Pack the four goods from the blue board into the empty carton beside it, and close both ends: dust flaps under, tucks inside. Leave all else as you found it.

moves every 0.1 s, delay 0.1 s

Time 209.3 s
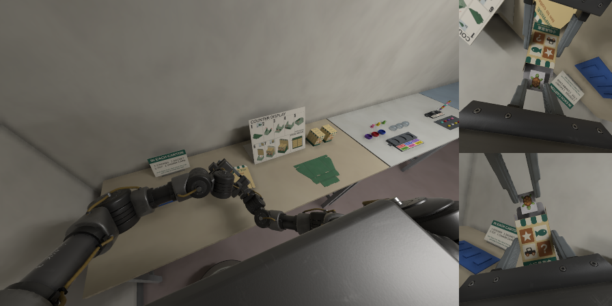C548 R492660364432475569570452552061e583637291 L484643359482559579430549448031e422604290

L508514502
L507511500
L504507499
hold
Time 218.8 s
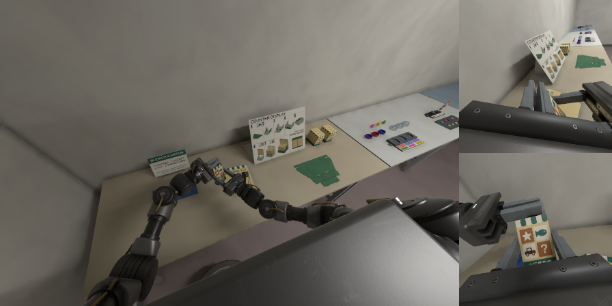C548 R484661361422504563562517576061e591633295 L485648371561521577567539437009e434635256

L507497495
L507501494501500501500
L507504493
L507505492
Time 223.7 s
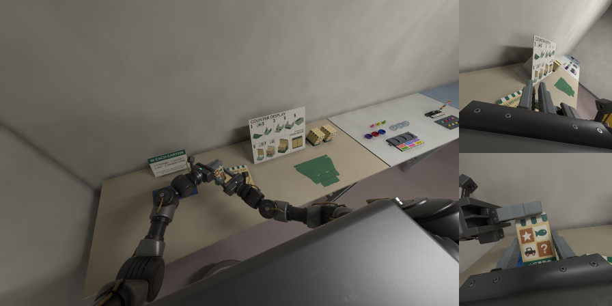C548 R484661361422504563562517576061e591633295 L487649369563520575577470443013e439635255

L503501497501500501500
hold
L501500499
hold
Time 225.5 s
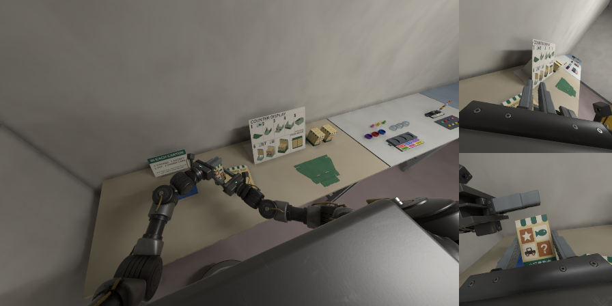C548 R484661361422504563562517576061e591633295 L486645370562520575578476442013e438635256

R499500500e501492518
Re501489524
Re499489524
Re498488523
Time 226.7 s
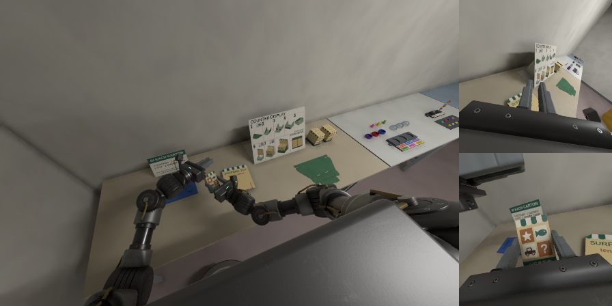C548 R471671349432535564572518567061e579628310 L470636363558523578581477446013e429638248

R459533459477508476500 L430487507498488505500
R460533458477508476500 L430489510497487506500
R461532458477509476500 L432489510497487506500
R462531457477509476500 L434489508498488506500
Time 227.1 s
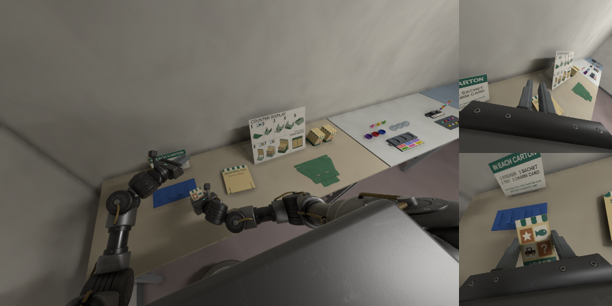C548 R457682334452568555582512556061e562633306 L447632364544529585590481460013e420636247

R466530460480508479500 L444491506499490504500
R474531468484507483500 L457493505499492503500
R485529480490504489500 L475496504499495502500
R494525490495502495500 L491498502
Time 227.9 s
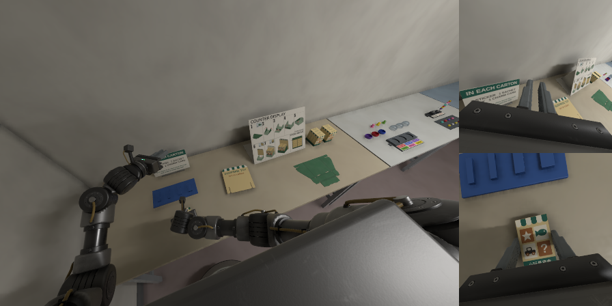C548 R444703319481591538590500544061e529635289 L425629367530533589595486473013e409633248

hold
L500500500
hold
R501501501500500500518
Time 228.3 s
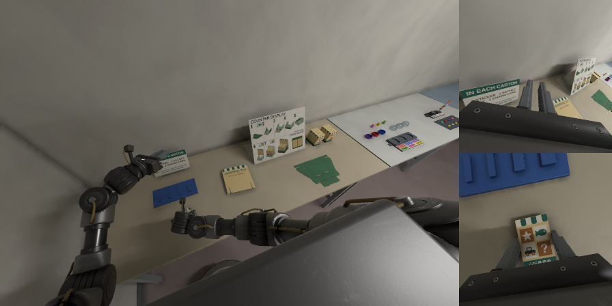C548 R444704319482591538590500544061e529634289 L425629367530533589595486473013e409633248

hold
hold
hold
R500498499
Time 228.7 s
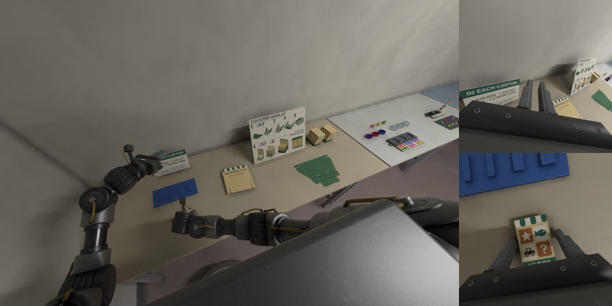C548 R444704319482591538590500544079e529634289 L425629367530533589595486473013e409633248

R502490496
R503480492
R505468489
R506460487
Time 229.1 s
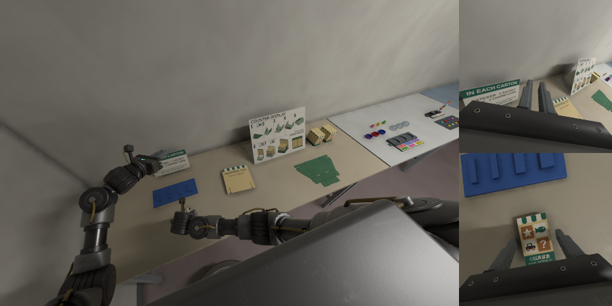C548 R445697316481591538590500544079e532635291 L425629367530533589595486473013e409633248

R506459488
R506463490
R504471492
R503480495
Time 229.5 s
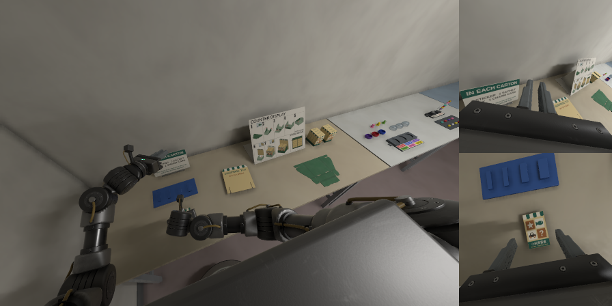C548 R447683312481591538590500544079e535635294 L425629367530533589595486473013e409633248

R501489497
hold
hold
hold
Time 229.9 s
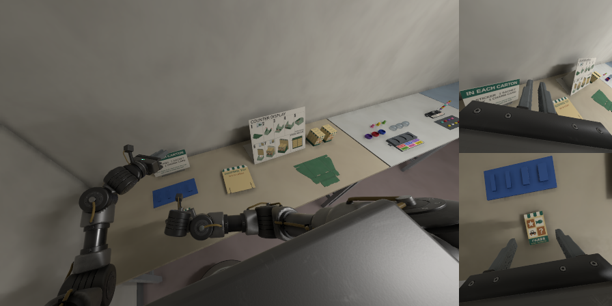C548 R448679311482591538590500544079e535634295 L425629367530533589595486473013e409633248

hold
hold
hold
hold
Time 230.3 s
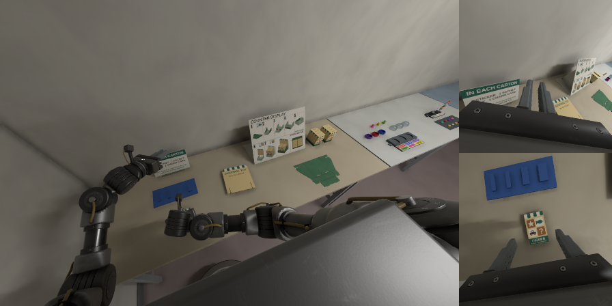C548 R448679311482591538590500544079e535634295 L425629367530533589595486473013e409633248

hold
hold
hold
hold
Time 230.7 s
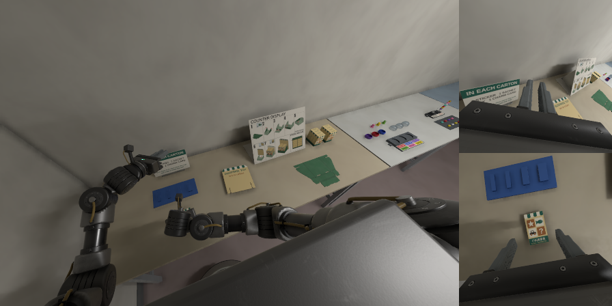C548 R448679311482591538590500544079e535634295 L425629367530533589595486473013e409633248

done
